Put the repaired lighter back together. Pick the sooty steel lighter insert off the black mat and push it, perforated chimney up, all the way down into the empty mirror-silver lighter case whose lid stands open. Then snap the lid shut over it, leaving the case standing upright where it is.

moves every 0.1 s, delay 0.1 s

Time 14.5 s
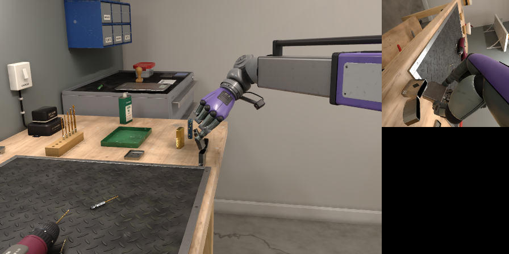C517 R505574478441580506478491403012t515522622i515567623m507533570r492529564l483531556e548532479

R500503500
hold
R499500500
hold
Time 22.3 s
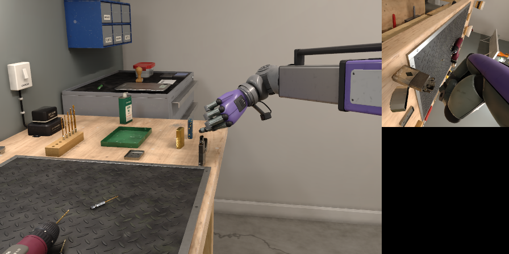C517 R507570478415549519482506402000t522545580i518550619m506536587r491531579l480532571e561537473

R500510500
R500509499
R500509499
R500510499
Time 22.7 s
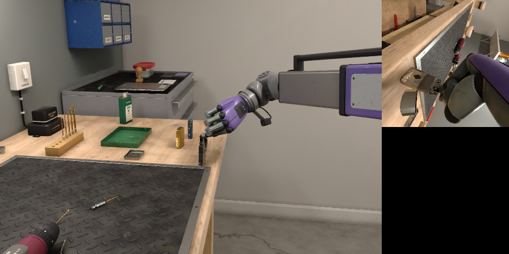C517 R507573478415549519482506402000t522545580i518550619m506536587r491531578l480532571e561540473

R499510499
R499510499
R499509500
R499507500i500501500
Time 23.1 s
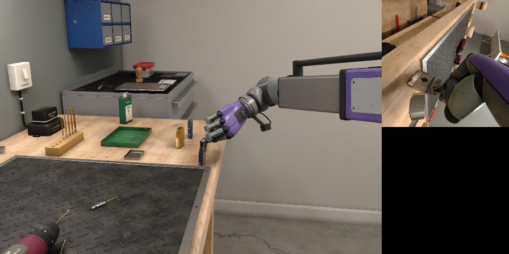C517 R507578479415549519482506402000t522545580i518549619m506536587r491531578l480532571e561544473

R499504499
hold
R499497499
R499491499i500502501
